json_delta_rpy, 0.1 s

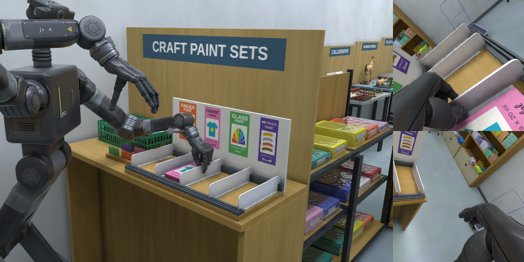R 383 -326 405, 0 0 -100, 100 0 0, 96, tips 15 -12 123, 21 106 124, 4 106 125, -13 107 122, -28 104 102. L 563 121 57, 7 -7 -99, -76 64 -10, 0, tips 15 -47 122, 16 -58 125, 7 -45 63, -10 -43 56, -22 -42 51. Base. Camera 596 -1321 613, -4 96 -26, 100 4 2

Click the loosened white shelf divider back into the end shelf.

{}
